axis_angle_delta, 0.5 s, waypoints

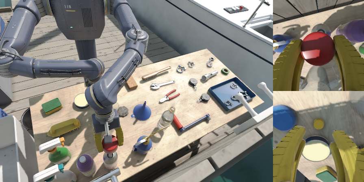R 535 34 983, 0 0 -100, 94 -34 0, 53. L 861 58 1114, 40 3 -92, 8 -100 0, 59. Camera 1052 40 1748, -54 24 -80, 25 96 12

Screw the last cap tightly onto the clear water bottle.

right position: 0.0 -0.1 0.0; rotation: 0.91 0.09 -0.40 0.3; gripper: 5.2
left position: 0.9 -0.8 -0.6; rotation: 0.36 -0.81 0.46 0.9; gripper: 4.9
